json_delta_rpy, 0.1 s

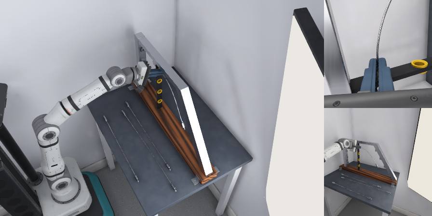R 674 8 330, 95 -2 -31, -31 3 -95, 2. Base. Camera 194 -910 1322, 30 56 -77, 88 -48 -1

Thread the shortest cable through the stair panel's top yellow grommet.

{"arm": {"grip": 0.00}}
